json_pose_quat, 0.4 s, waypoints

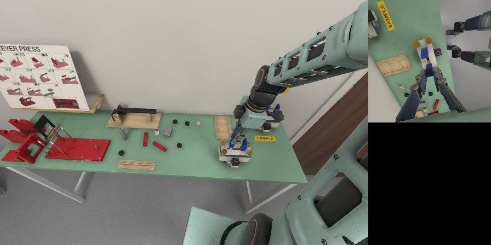R 396 60 185, -1 9 -100, -97 -22 -1, 19. Base. Camera -7 157 712, 61 18 -77, 29 -96 0
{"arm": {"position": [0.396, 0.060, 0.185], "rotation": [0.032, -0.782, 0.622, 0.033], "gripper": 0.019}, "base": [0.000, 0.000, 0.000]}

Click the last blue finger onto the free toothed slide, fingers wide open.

{"arm": {"position": [0.396, 0.063, 0.182], "rotation": [0.028, -0.781, 0.622, 0.037], "gripper": 0.010}}
